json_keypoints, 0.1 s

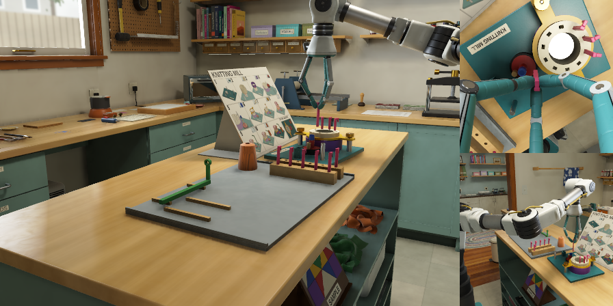R 536 -500 161, 2 -3 -100, -96 -29 -1, 4, tips 0 -8 199, 8 4 199, -7 4 199. Camera 278 780 311, 39 -89 -23, -92 -39 -1
{"arm": {"points": [533.8, -496.0, 280.8, 547.5, -496.6, 161.0, 525.0, -503.4, 160.8], "thumb": [0.0, -8.0, 198.8], "index": [7.6, 4.4, 199.2], "middle": [-6.7, 3.7, 199.4]}}

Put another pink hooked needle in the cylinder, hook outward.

{"arm": {"points": [552.3, -563.0, 278.0, 564.8, -564.5, 158.2, 547.2, -574.0, 158.2], "thumb": [0.0, -2.3, 196.9], "index": [-0.5, 0.0, 196.0], "middle": [1.3, -0.4, 196.4]}}
